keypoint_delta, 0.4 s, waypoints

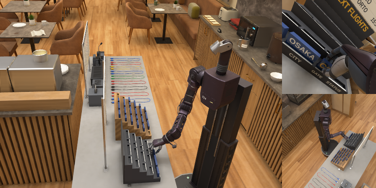R 144 1319 1309, -24 97 -3, -96 -24 -12, 21, tips 13 23 105, 20 56 106, 5 56 106, -9 35 53, -18 33 49. Base. Camera 1379, 2 54 84, 100 -4 0

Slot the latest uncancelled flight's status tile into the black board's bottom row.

R501484500495498500503501501i500500500m500501500r500500502l500500501 B500500500
